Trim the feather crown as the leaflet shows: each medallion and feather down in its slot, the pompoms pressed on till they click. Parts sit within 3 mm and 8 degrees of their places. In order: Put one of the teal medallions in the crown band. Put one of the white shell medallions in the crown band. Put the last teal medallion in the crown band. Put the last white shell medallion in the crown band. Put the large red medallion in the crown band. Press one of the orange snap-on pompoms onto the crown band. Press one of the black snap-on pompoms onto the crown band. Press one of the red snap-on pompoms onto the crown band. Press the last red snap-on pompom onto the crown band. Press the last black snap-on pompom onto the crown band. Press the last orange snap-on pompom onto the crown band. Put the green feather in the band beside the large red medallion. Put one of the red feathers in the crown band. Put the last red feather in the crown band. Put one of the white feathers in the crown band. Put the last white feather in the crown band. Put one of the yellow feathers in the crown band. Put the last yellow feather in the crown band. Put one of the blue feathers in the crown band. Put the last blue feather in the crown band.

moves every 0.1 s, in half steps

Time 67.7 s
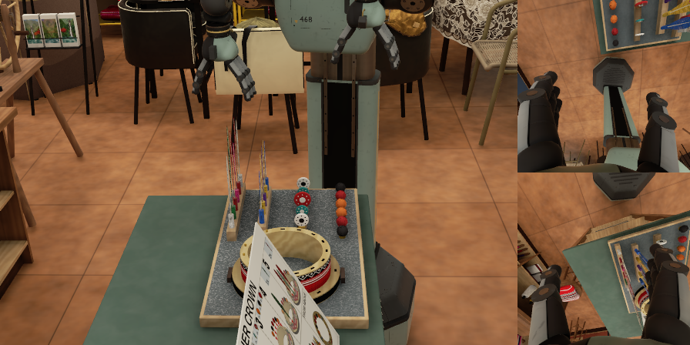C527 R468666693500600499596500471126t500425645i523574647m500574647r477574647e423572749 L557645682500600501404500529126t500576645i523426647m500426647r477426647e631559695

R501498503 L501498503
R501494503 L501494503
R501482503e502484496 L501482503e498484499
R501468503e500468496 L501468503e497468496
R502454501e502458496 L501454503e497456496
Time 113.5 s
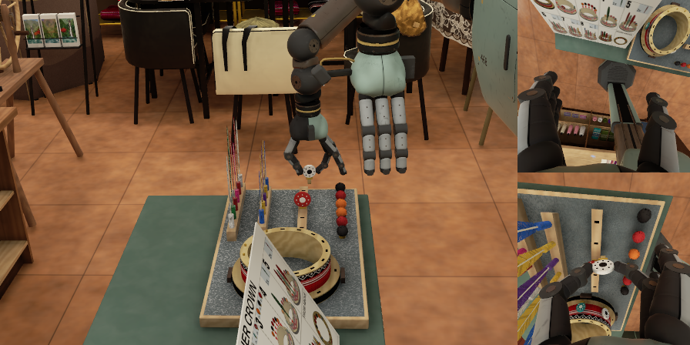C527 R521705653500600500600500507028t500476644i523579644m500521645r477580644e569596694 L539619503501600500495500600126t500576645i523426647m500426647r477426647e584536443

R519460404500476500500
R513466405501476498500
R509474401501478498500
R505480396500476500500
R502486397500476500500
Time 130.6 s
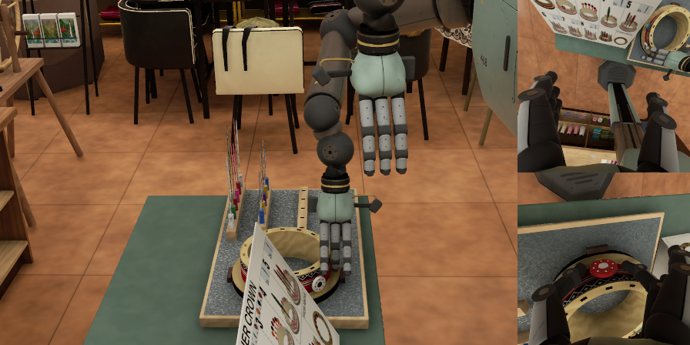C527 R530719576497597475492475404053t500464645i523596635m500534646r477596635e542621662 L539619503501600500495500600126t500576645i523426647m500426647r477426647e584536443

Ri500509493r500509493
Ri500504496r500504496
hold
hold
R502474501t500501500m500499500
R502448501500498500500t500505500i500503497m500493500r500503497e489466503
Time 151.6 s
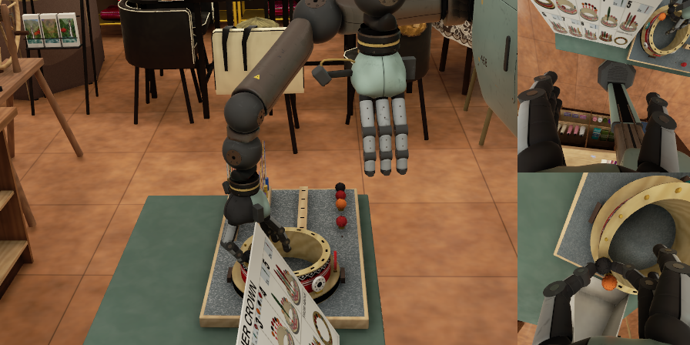C527 R484708566499600500585500552018t500481644i523577645m500517646r477577645e525601617 L539619502501600500495500600126t500576645i523426647m500426647r477426647e584537443

Rt500519491m500471485
R504504502t500523489m500466481
R503508504t500524489m500464480
R503514504
R503518504t500523489
R503522504
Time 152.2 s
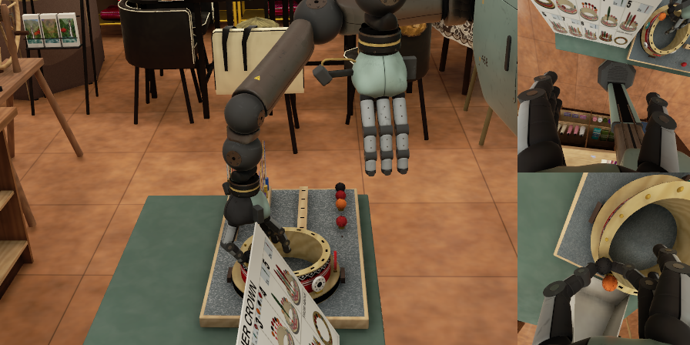C527 R484708565499600500585501552017t500482644i523577645m500517645r477577645e525602616 L539619502501600500495500600126t500576645i523426647m500426647r477426647e584536443

hold
hold
R504514505
R504506505
R504500505
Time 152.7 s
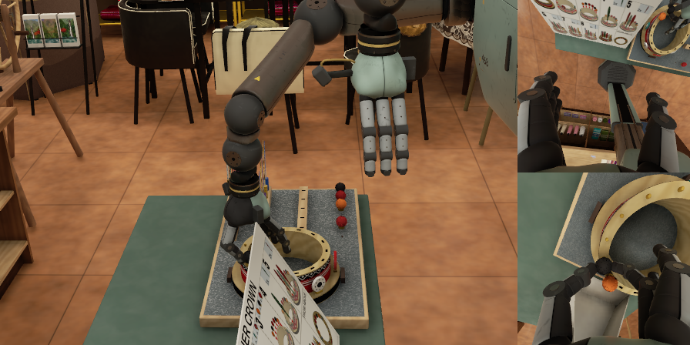C527 R484709565499600500585500552017t500482643i523577645m500517645r477577645e525602616 L539619502501600500495500600126t500576645i523426647m500426647r477426647e584537443

R504494505
hold
Rt500521491m500468483
R504496502497500501500t500515494i500498501m500476489r500498501
Rt500510497m500484494
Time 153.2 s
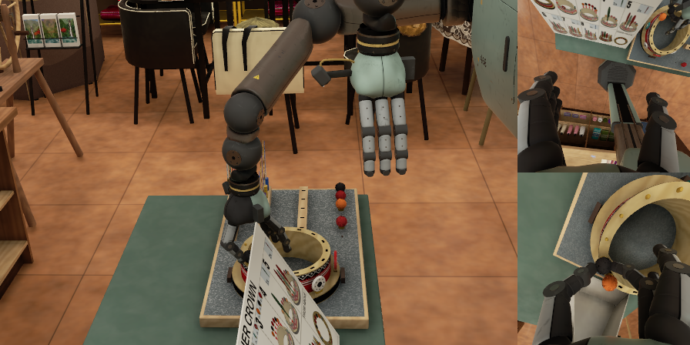C527 R485708566500600500585500552018t500481644i523577645m500517646r477577645e525601617 L539619502501600500495500600126t500576645i523426647m500426647r477426647e584537443

Ri500499501r500499501
Ri500501500r500501500
R502506501
R502514501
R504520502t500512496m500481493
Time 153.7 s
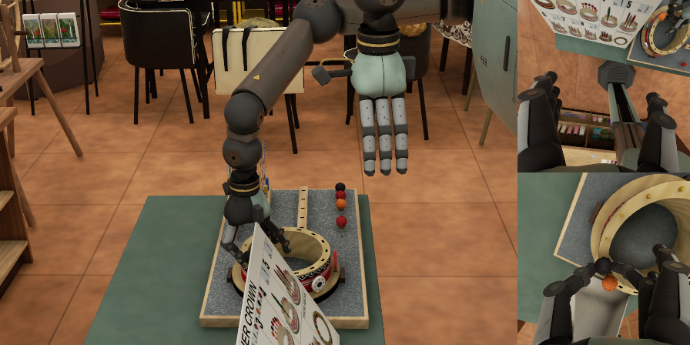C527 R484709566499600499585501552019t500481644i523577646m500517646r477577646e525602617 L539618502501600500495500600126t500576645i523426647m500426647r477426647e584536443

R504526502t500514495m500477491
R504526502t500516493m500474488r500501499
R503524504t500518492m500470486
R504514505t500520491m500467483
R504502505t500522490m500463481
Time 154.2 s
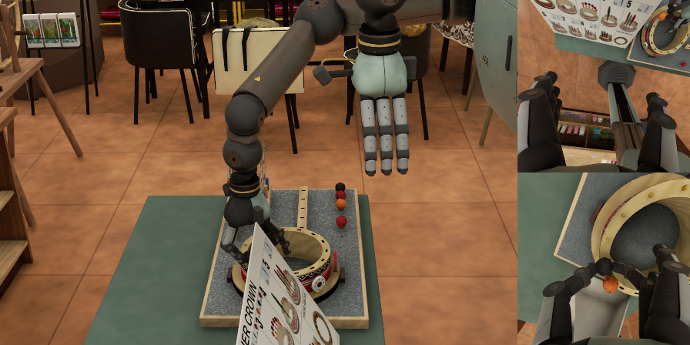C527 R484709565499600499585501552018t500482643i523577646m500518645r477577645e525602617 L539619502501600500495500600126t500576645i523426647m500426647r477426647e584537443

R504496505m500464481
R504492505
hold
R504494502t500518493m500472487r500499501
Rt500512496i500498501m500480493r500497502
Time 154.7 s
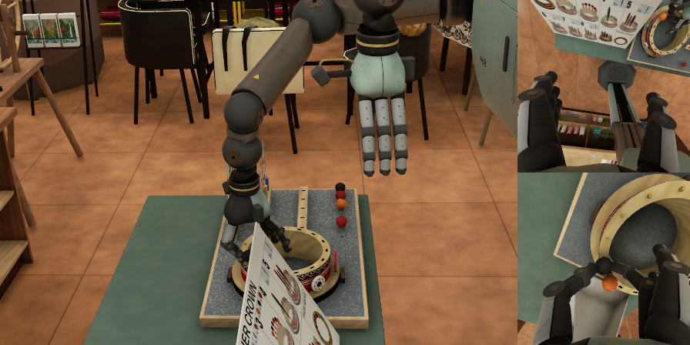C527 R484708566499600499585501552018t500482643i523577646m500517645r477578645e525601618 L539619502501600500495500600126t500576645i523426647m500426647r477426647e584537443

Rt500510497i500499500m500484494r500498501
Rt500508498m500487496r500499500
R502500501t500503499i500501500m500495499r500501499
R502502501t500500499m500500499r500502499
R504502502t500500499i500501500m500500499
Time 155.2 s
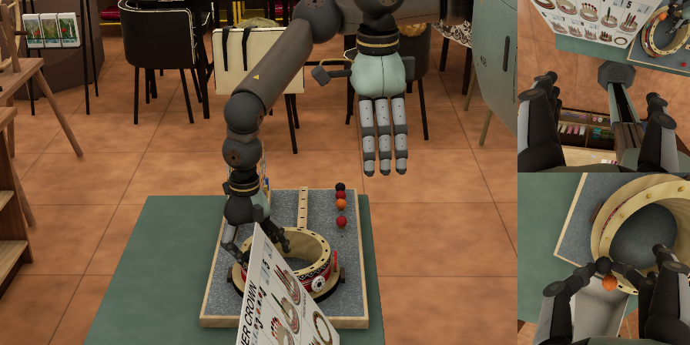C527 R484708566500600499585501552020t500480644i523577646m500518646r477576645e525601618 L539619502501600500495500600126t500576645i523426647m500426647r477426647e584537443

Rt500500499m500500499
Rt500499500m500501500
Rt500498500m500503500
Rt500494500i500508496m500507500r500509496
Rt500492501i500517490m500506501r500517491
Rt500497501i500517490m500502501r500516490
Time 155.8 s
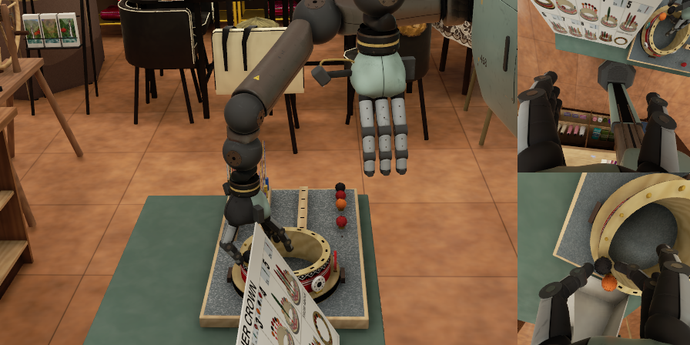C527 R485709566500600499585501552029t500476644i523581644m500523646r477582643e525602618 L539619502501600500495500600126t500576645i523426647m500426647r477426647e584537443

R502484501t500496501i500515489m500503501r500513491
R504464502t500494500i500511492m500506500r500510492
R507454508500502500500t500492500m500509500r500508494
R515458519502508501500i500504497m500507500
R528470533500512500500i500501499r500502498
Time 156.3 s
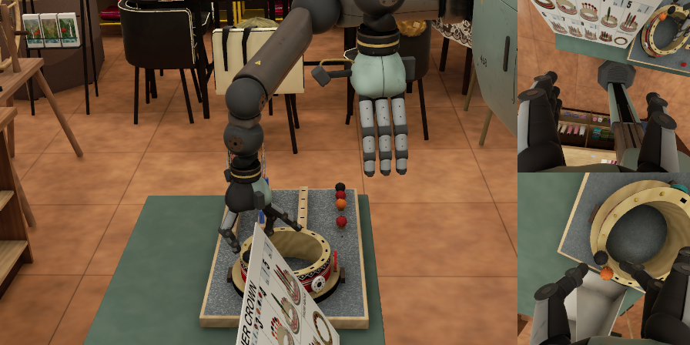C527 R486701567499600500587501550047t500467645i523602630m500532647r477602630e525597622 L539619502501600500495500600126t500576645i523426647m500426647r477426647e584537443

R539484545500512500500
R550500560501516498500i500501499r500501499
R562512571501520498500i500502498r500504496
R569518579500520500500r500504496
R571522580500522500500e527510586
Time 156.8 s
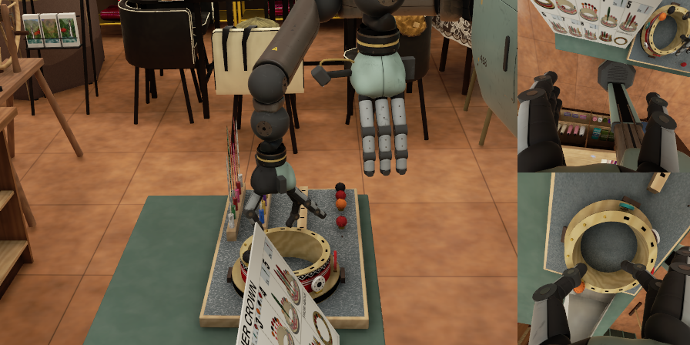C527 R500701583499600500594501535050t500465645i523601631m500533647r477601631e529597643 L539619502501600500495500600126t500576645i523426647m500426647r477426647e584537443

R573524581501522498500r500502498e532508582
R572522578501522498500e537512580
R573524581501522498500e543516581
R573526581501522498500e546514576
R571524580500522500500e551512572
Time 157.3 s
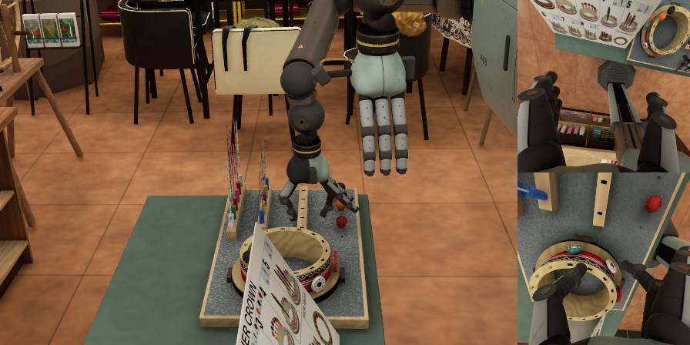C527 R519708605500600500599500515050t500465645i523601631m500533647r477600632e539600666 L539619503501600500495500600126t500576645i523426647m500426647r477426647e584537443

R572524578500522500500
R568522576500522500500
R565522570500520500500
R551524554501516498500
R532528535501512498500
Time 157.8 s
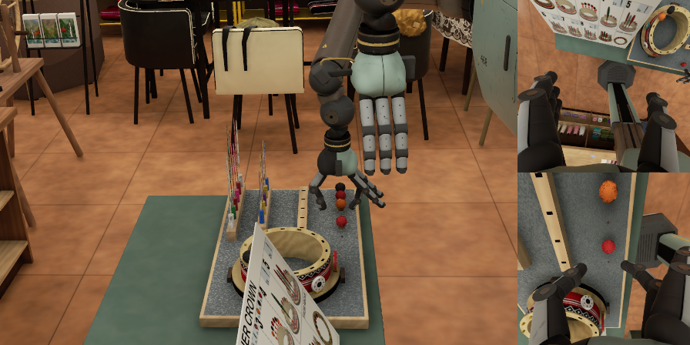C527 R535713623499600500600501497050t500465645i523601631m500533647r477600632e555603684 L539618503501600500495500600126t500576645i523426647m500426647r477426647e584537443

R518522518500506500500
hold
R503500499500500500500
hold
hold
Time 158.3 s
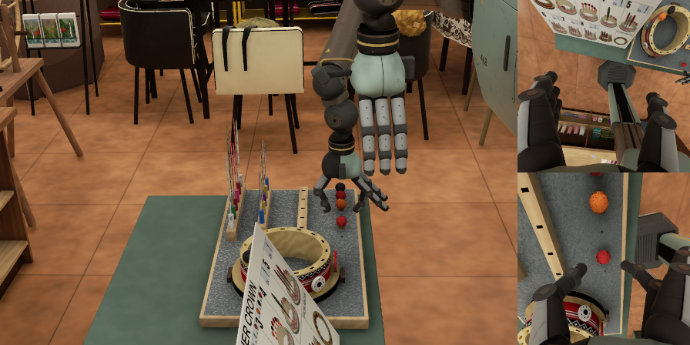C527 R538717627500600500600500492050t500465645i523601631m500533647r477600632e558605685 L539619503501600500495500600126t500576645i523426647m500426647r477426647e584537443

hold
hold
R501498498
hold
R501500498
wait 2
R503512499t500502500i500502498m500498500
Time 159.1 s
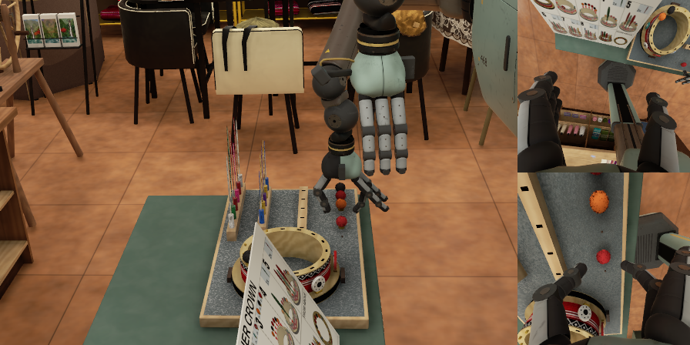C527 R538717626500600500600500492050t500465645i523601631m500533647r477600632e557605685 L539619503501600500495500600126t500576645i523426647m500426647r477426647e584537443

R501526498t500505500m500494500
R500532500t500509500m500491500
R502530501t500511500m500489500
R503520499t500512500m500489500
R503510499t500512500m500489500
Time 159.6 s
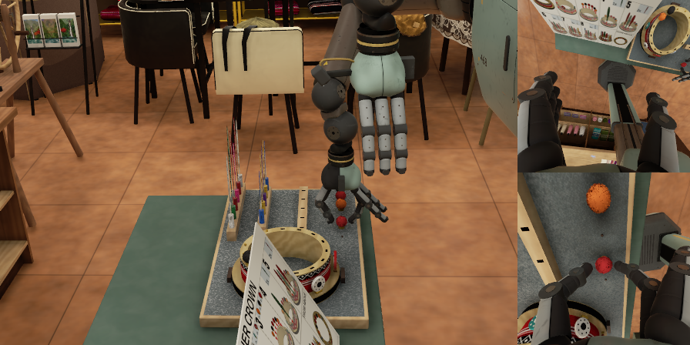C527 R538725627500600500600500492029t500476645i523600632m500522647r477600632e556609683 L539619503501600500495500600126t500576645i523426647m500426647r477426647e584537443

Rt500504499i500502498m500494498
Rt500511496i500500499m500482493r500500499
Rt500519491i500497502m500469484r500498502
Rt500525488i500495504m500464479r500495504
Ri500495504m500465480r500495504
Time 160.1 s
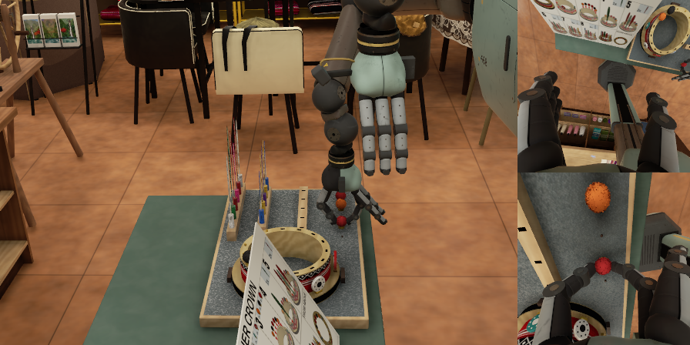C527 R538725626500600500600500492018t500481644i523594636m500516646r477596635e556609683 L539619503501600500495500600126t500576645i523426647m500426647r477426647e584537443

Rt500519492i500496503m500472486r500494504
R500496500t500513496i500496503m500480492r500494504
R500480500t500510497m500484494r500495503e496484500
R496460495m500483494r500495503
R488452485500498500500r500495503
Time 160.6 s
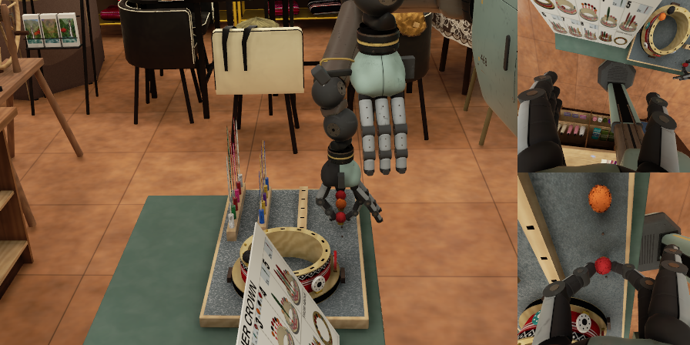C527 R537721626500600500600500492019t500480644i523589640m500517646r477588640e556606684 L539619503501600500495500600126t500576645i523426647m500426647r477426647e584536443

R475454474500496500500
R460458461500494500500t500511496r500496502
R445460449501494498500
R435464439501494498500
R429468433500492500500r500498501
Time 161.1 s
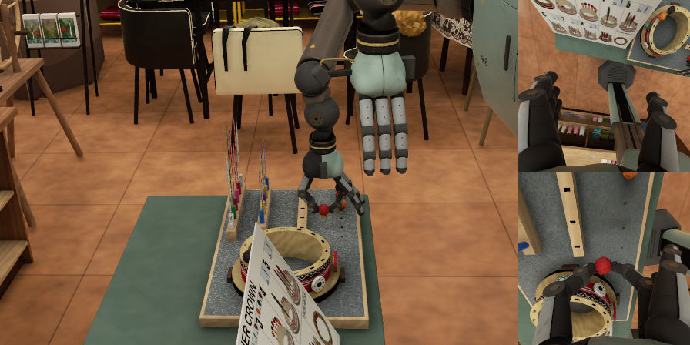C527 R525710615500600500600500498019t500480644i523588640m500517646r477582643e546602674 L539619503501600500495500600126t500576645i523426647m500426647r477426647e584536443

R426470430500492500500
R427470428500492500500e446484422
R428470431499492502500e451484420
R426470430501492503500e457486419
R426470430499494502500e460490416
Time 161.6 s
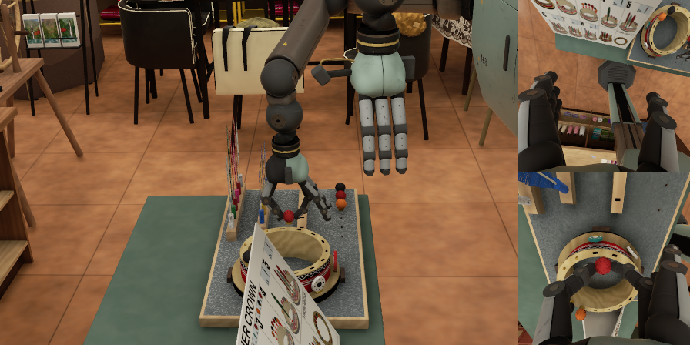C527 R506704597500600500600500505019t500480644i523588640m500517646r477581644e533598654 L539619503501600500495500600126t500576645i523426647m500426647r477426647e584537443

R424470429499494502500e465488412
R427472432500492500500
R433480438500492500500
R445494449499494502500
R460508461
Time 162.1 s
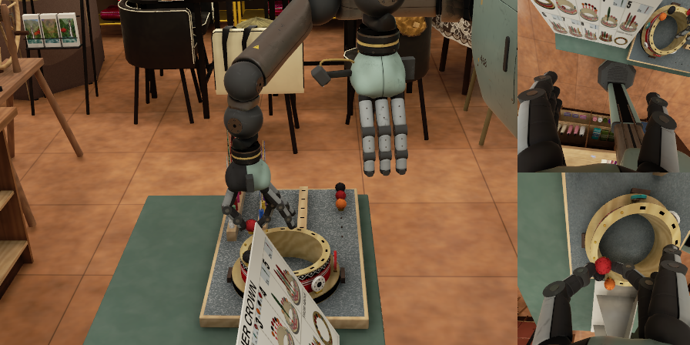C527 R485698578500600500599500512019t500480644i523588640m500517646r477581644e526596631 L539619502501600500495500600126t500576645i523426647m500426647r477426647e584537443

R477522479499498502500t500513495m500481492r500498500
R489526490499498502500t500511496m500483493
R498518499r500498501
Rr500499501
R501498503
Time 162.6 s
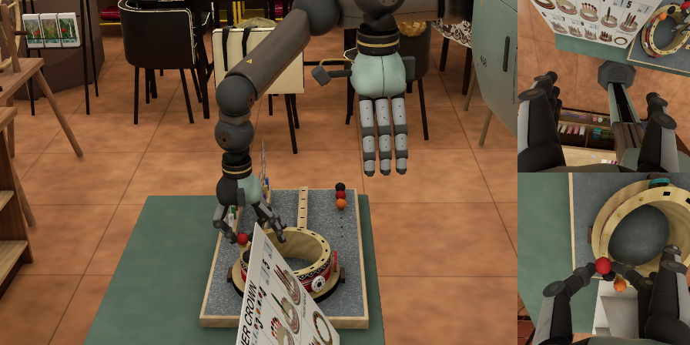C527 R481703574500600500599500513019t500480644i523588640m500517646r477579645e525599624 L539619502501600500495500600126t500576645i523426647m500426647r477426647e584537443

hold
R502498501
R502506501
R504514502
R504514502
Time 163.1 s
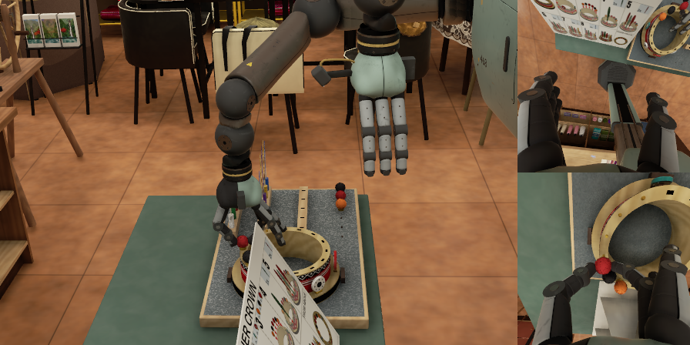C527 R481704574500600500599500513019t500480644i523588640m500517646r477578645e525600624 L539619502501600500495500600126t500576645i523426647m500426647r477426647e584537443

R502512501501500503500
R504510502
R504508502
R503506504
R502506501
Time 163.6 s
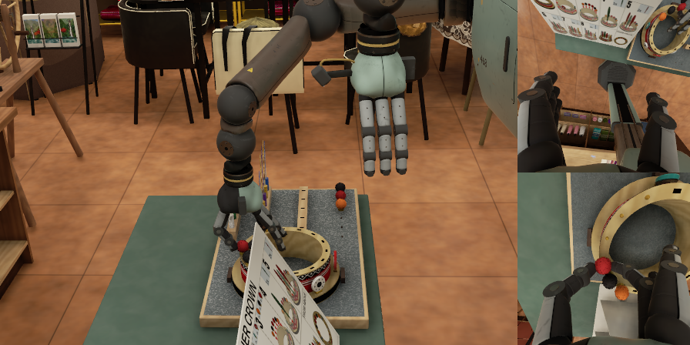C527 R481708574499600500599501513019t500480644i523588640m500517646r477578645e525602624 L539619502501600500495500600126t500576645i523426647m500426647r477426647e584537443

R502506501
R502506501
hold
Rt500514495m500480492
Rt500516493m500476489
Rt500519492m500472487
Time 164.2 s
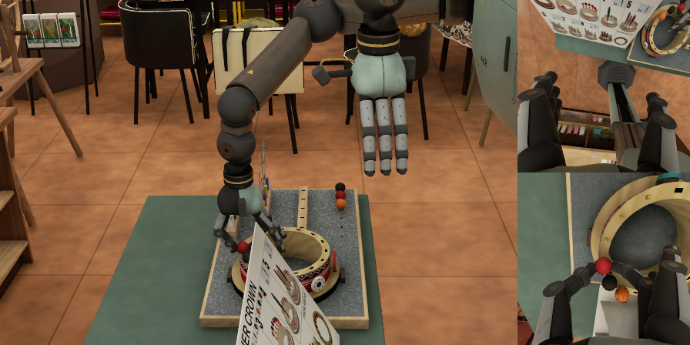C527 R481708574499600500599501513018t500481644i523588640m500517646r477578645e525603623 L539619502501600500495500600126t500576645i523426647m500426647r477426647e584537443

Rt500522490m500467483
R504508502t500524489m500464480
R504512502
R504518502
R503522504
hold
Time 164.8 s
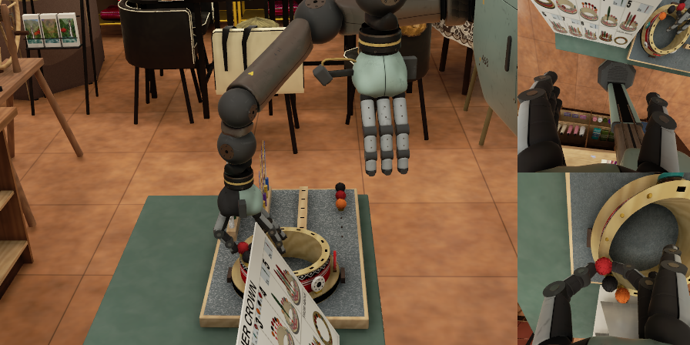C527 R481709574498600500599502513017t500482643i523588640m500517645r477578645e525603623 L540618502501600500495500600126t500576645i523426647m500426647r477426647e584537443

hold
R503512504
R503504504
R503498504
R503494504
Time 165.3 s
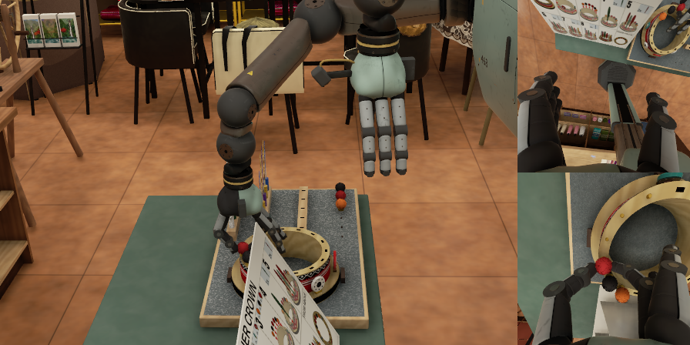C527 R481709574499600501599501513017t500482644i523588640m500517646r477578645e525603623 L539619502501600500495500600126t500576645i523426647m500426647r477426647e584537443

R504492502
Rt500521491m500467483r500499500
Rt500522490m500466482
Rm500467483
Rt500516494i500499501m500476489r500498501
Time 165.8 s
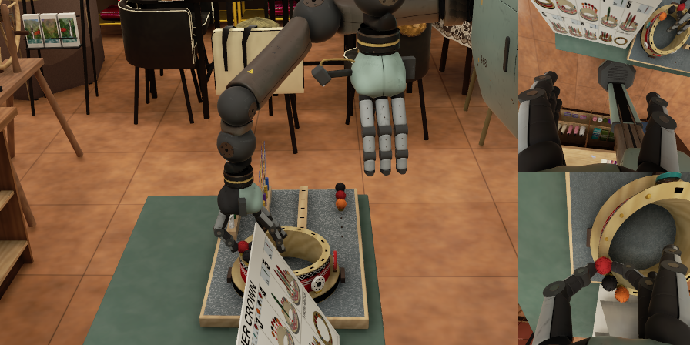C527 R481708574499600500599501513018t500481644i523588640m500516646r477577645e525602623 L539619502501600500495500600126t500576645i523426647m500426647r477426647e584537443

R501498503t500509497m500485494
R501502503t500503499i500499500m500494498r500499500
R501504503t500500499i500501499m500499500r500501499
Rt500500499m500499500
Rt500499500m500500499
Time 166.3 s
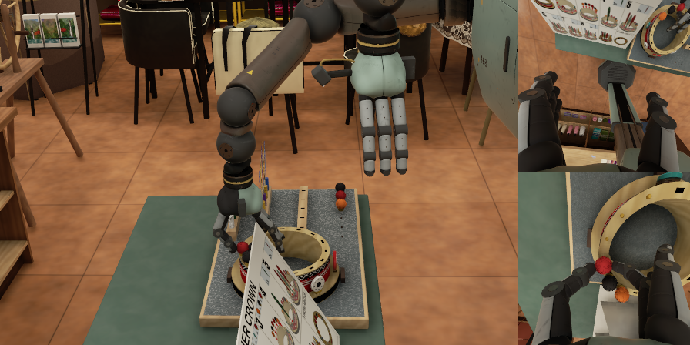C527 R481709574499600500599501513021t500479644i523584643m500518646r477576645e525603623 L539619502501600500495500600126t500576645i523426647m500426647r477426647e584537443

Rr500501500
Rt500498500m500502500
Rt500493500i500505497m500507500r500508496
Rt500491501i500510493m500509501r500516491
R504500502t500495501i500516489m500506501r500517490
Rr500516490
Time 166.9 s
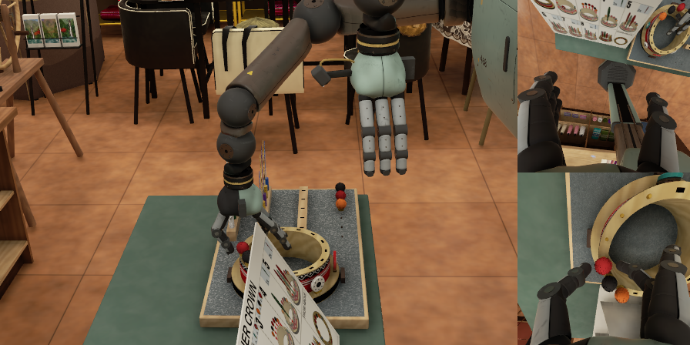C527 R481709574499600500599501513037t500472645i523590639m500526646r477591638e525603623 L539619502501600500495500600126t500576645i523426647m500426647r477426647e584537443

R503498504i500509493r500510493
R503498504r500507494
Ri500504497
hold
R504488502t500497500i500504497m500503500
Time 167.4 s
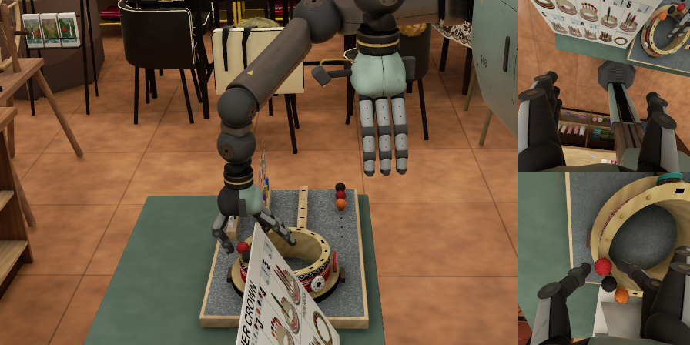C527 R481709575499600500599501513037t500472645i523599633m500527647r477601630e525603624 L539619502501600500495500600126t500576645i523426647m500426647r477426647e584537443

R504468502t500493500i500504496m500506500r500501499
R505460507m500506500
R513466518i500503497
R525480534501502498500i500503498
R538494553501504498500
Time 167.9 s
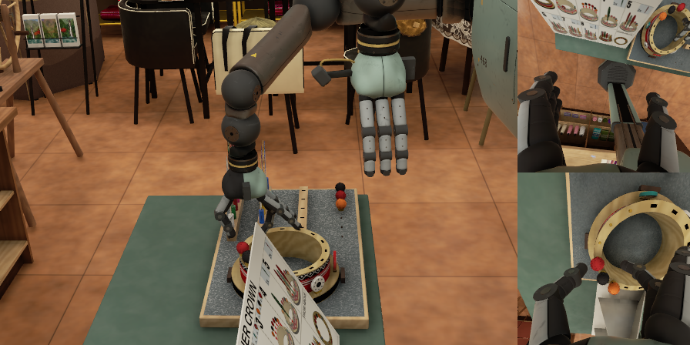C527 R485701579499600501599501512050t500466645i523601631m500533647r477602629e526598630 L539619502501600500495500600126t500576645i523426647m500426647r477426647e584537443

R550506569498504499500i500503497
R558512580498506499500e523500589
R561514586500506500500i500501499e529496587
R561514586500506500500
R564514585501506498500
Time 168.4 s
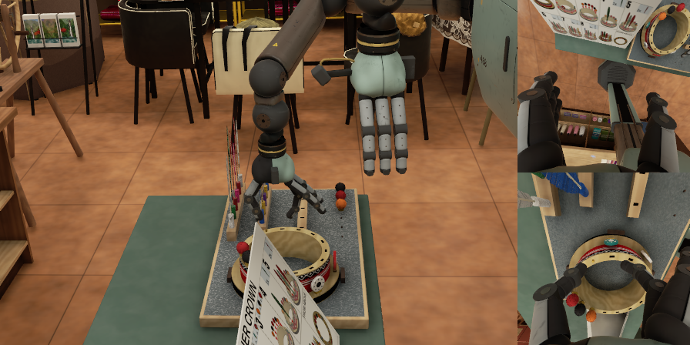C527 R500705602499600500600501507050t500465645i523603629m500533647r477602629e533598655 L539619503501600500495500600126t500576645i523426647m500426647r477426647e584537443

R562514584501506498500
R560514583500506500500
R562514584498506499500
R562512584499506497500
R561514586501506498500
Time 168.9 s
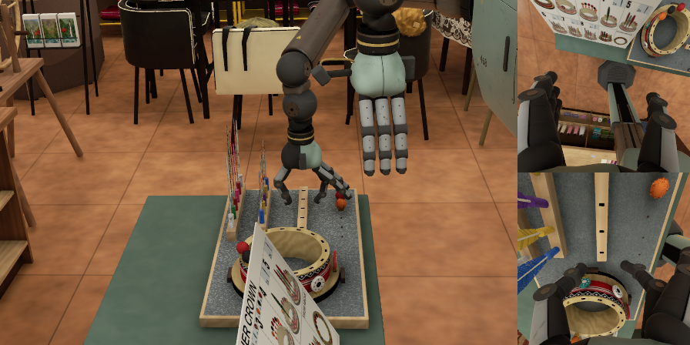C527 R515708622500600500600500501050t500465645i523603629m500533647r477602629e548599677 L539619503501600500495500600126t500576645i523426647m500426647r477426647e584537443

R559514581500506500500
R561514582500506500500e571498559
R562514584500506500500e573492554
R562512584500506500500e580496551
R559512578500504500500
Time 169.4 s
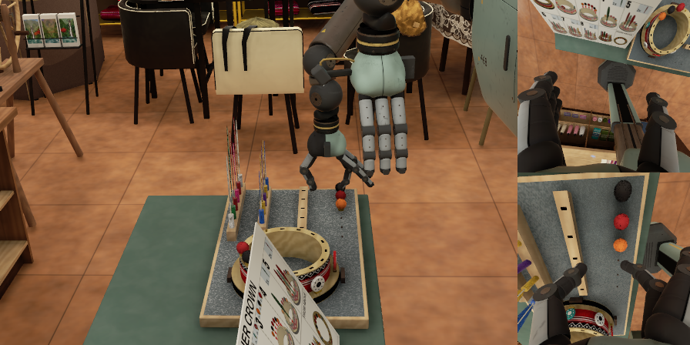C527 R533713648500600500600500495050t500465645i523603629m500533647r477602629e568598694 L539619503501600500495500600126t500576645i523426647m500426647r477426647e584536443

R554514573500504500500
R543518556500504500500
R529522535500504500500
R514518516
hold
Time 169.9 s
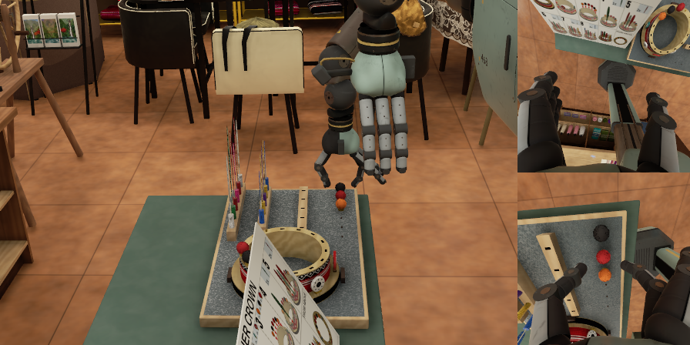C527 R541718659500600500600500492050t500465645i523603629m500533647r477602629e582599700 L539619503501600500495500600126t500576645i523426647m500426647r477426647e584536443

hold
hold
hold
hold
hold
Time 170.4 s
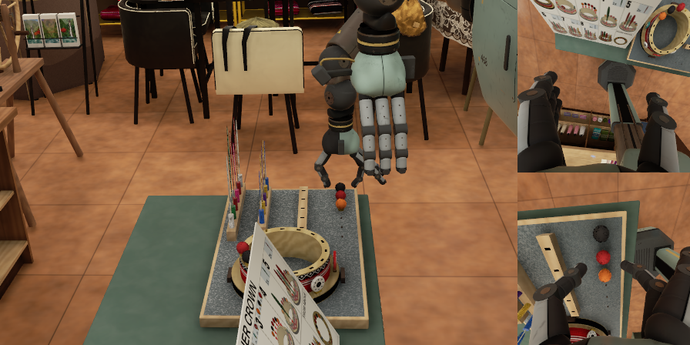C527 R541718659500600500600500492050t500465645i523603629m500533647r477602629e582599700 L539619503501600500495500600126t500576645i523426647m500426647r477426647e584536443

R499498497
hold
R502498496
hold
hold
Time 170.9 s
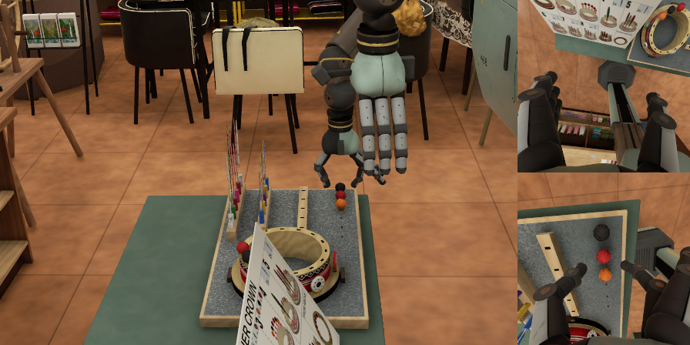C527 R541717658500600500600500492050t500465645i523603629m500533647r477602629e582599700 L539619503501600500495500600126t500576645i523426647m500426647r477426647e584536443

R503512499t500502500m500498500
R502524501t500505500m500494500
R502530501t500509500m500491500
R503528499t500511500m500489500
R503520499t500512500m500489500
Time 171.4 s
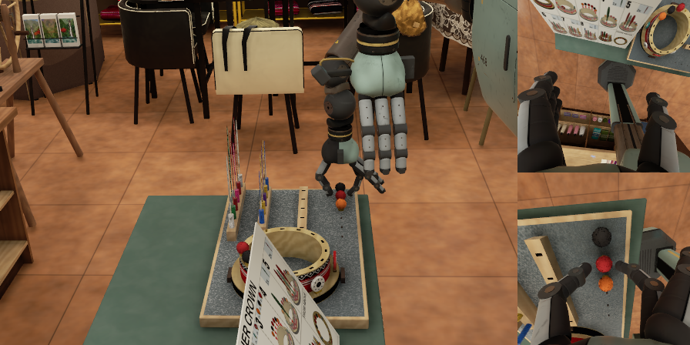C527 R541724659500600500600500492032t500474645i523603629m500523647r477602629e579602699 L539619503501600500495500600126t500576645i523426647m500426647r477426647e584536443

R503510499t500512500m500489500
R501504498t500507498i500498502m500489497r500499502
Rt500515494i500494505m500477490r500496503
Rt500522489m500465480r500494505
R503498499t500523489i500494505m500465480r500494505
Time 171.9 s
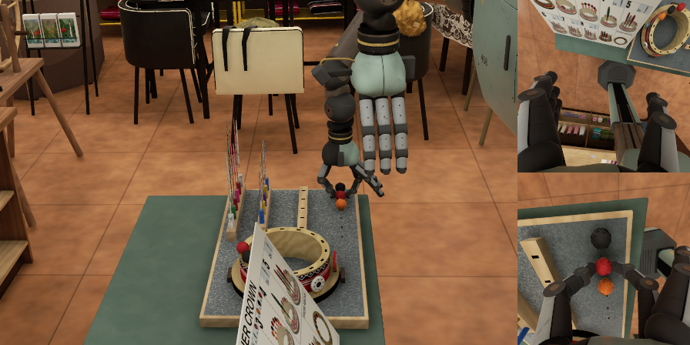C527 R541725659500600500600500492019t500481644i523598633m500517646r477598633e579602698 L539619503501600500495500600126t500576645i523426647m500426647r477426647e584536443

Rt500525488i500494505m500463479r500494505
Ri500493505r500493505
R501494498i500493505r500493505
R500478496i500494504r500493504
R497460489500502500500i500494504r500493504
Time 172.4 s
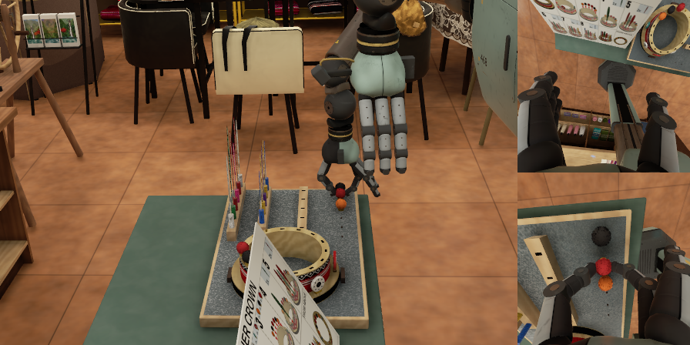C527 R541722658500600500600500492018t500481644i523588640m500517646r477588640e579602699 L539619503501600500495500600126t500576645i523426647m500426647r477426647e584536443

R485446472500504500500t500524489r500493504
R470440453500504500500r500493504
R461436437503506499500r500493504e444482478
R456440429503506499500e431480468
R452448428501506498500
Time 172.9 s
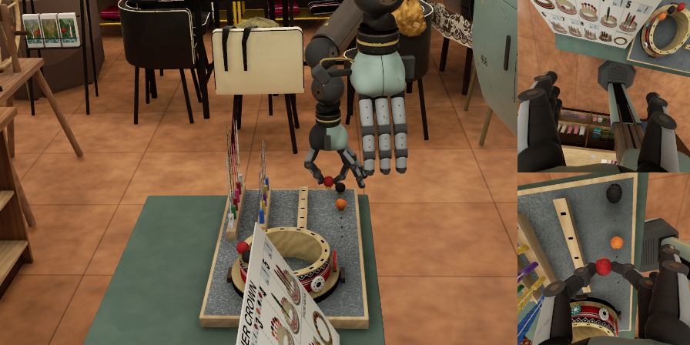C527 R531707644500600500599500487018t500481644i523585642m500517646r477579645e571597695 L539619503501600500495500600126t500576645i523426647m500426647r477426647e584536443

R453458430500506500500
R448466428500506500500
R443472423500506500500
R437478417500506500500
R434484416500506500500e421492423
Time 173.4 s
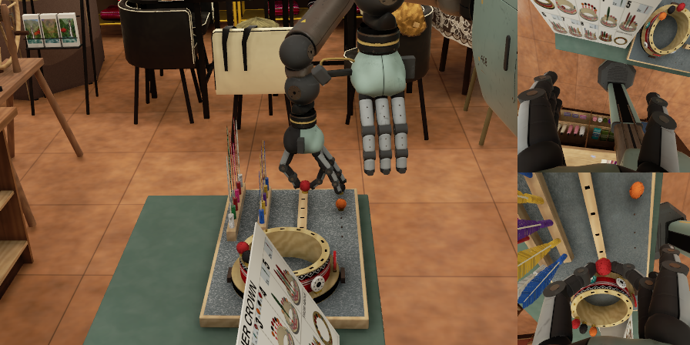C527 R517700625500600500598500482018t500481644i523585642m500517646r477578645e551595681 L539619503501600500495500600126t500576645i523426647m500426647r477426647e584536443

R432490415500506500500
R431494416500506500500
R431496416500506500500
R432496419499506502500
R431498416499506502500
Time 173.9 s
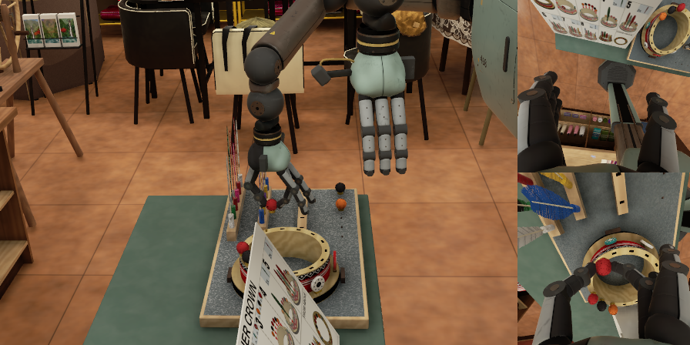C527 R495699600500600500597500476018t500481644i523585642m500517646r477578645e534596657 L539619503501600500495500600126t500576645i523426647m500426647r477426647e584537443

R434500418499506502500
R441500426499506502500
R452504441
R470514466501502503500
R486522484
